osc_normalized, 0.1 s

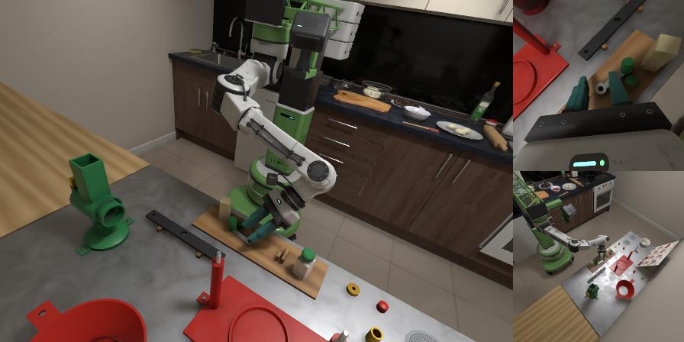R 839 314 60, 58 -43 -69, -60 -80 0, 38. Base. Camera 1241 503 547, -74 -38 -56, -53 83 14

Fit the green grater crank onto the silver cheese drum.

[0.001, 0.004, -0.050, 0.000, 0.000, 0.000, 0.20, 0.000, 0.000, 0.000]
